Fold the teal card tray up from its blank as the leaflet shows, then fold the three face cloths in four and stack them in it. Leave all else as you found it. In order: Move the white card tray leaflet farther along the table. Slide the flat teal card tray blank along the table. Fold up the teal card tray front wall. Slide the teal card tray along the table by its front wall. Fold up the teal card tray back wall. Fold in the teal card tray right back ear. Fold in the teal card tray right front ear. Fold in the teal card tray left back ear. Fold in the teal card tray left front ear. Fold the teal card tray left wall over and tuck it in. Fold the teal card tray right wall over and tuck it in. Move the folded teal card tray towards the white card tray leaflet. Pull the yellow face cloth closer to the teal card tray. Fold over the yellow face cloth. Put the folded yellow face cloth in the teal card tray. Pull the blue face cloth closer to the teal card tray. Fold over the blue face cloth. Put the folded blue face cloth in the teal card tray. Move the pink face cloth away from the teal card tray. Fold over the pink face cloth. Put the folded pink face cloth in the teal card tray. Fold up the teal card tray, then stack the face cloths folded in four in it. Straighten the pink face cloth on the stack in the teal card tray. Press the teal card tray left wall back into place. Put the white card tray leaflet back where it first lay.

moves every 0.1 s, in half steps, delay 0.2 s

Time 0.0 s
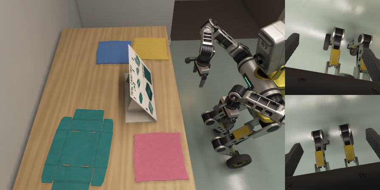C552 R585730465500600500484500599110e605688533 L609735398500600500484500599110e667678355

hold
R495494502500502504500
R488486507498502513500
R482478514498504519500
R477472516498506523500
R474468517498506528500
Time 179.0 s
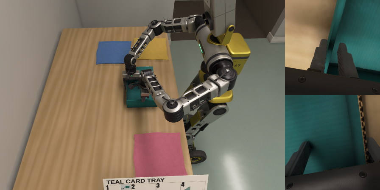C552 R485775483504596474400503494081e524702552 L504756446495600500495499600019e537690382

hold
hold
hold
L498504508
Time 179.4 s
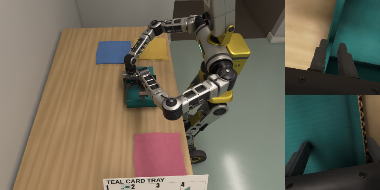C552 R485775483504596474400503494081e524702553 L504755446500600500495500600019e536688383

L499506515
L498508514
L498510510
L497512505
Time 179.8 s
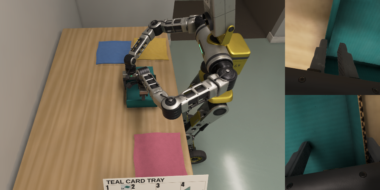C552 R485775483504596474400503494081e524702553 L504756449500600500495500600019e535689385

L497512501
L498512499
L498514499
L499520497
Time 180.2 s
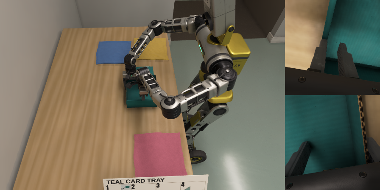C552 R485775483504596474400502494081e524702553 L504757450500600500495500600019e535690385

L497526496
L498530495
L499534493
L499538493
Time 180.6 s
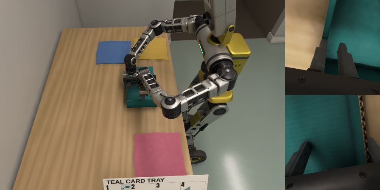C552 R485775483503596474400502494080e524702552 L504758450499600500495500600019e535690386

L499542493
hold
hold
hold
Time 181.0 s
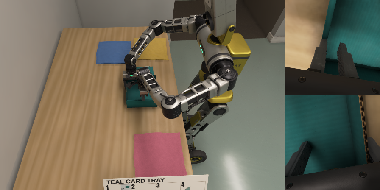C552 R485775483503596474400502494080e524702552 L504758450499600500495500600019e535691386

R496500500501500503504
R497492501
R498472499
R497454501
R496454498
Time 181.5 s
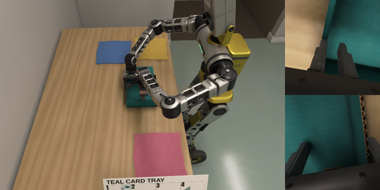C552 R486772483502597474400501494084e524701554 L504758450499600500495500600019e535691386

R495462497
R496480498500500500500
hold
hold
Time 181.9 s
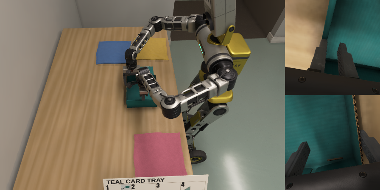C552 R486763483501596474400500494084e524697556 L504758450499600500495500600019e535691386

hold
hold
hold
R495504497
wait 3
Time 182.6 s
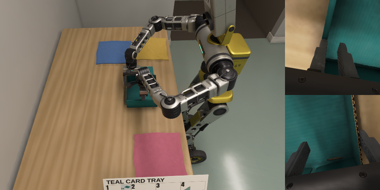C552 R486764483501596474400500494084e524697556 L504758450499600500495500600019e535690386

R498494504503506499500 L498526495
R498480510503510499500 L499508497
R499466515504516500500 L498488504503502499500
R502458519505522498500e502468519 L498468510504508502500
R505462522505524498500 L498470514503518504500
